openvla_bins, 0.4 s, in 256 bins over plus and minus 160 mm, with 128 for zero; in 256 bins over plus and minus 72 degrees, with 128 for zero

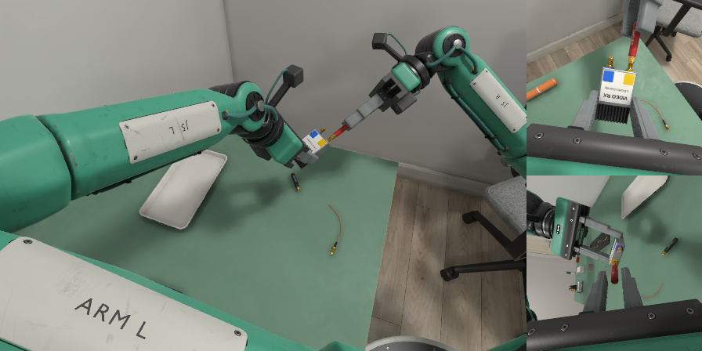R 165 -101 635, -78 62 7, 10 2 99, 20. L 76 -49 642, 57 21 79, 48 69 -53, 43. Camera 1392, -4 -61 -79

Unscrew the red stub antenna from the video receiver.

128 128 129 88 161 132 46 128 128 128 128 128 128 77
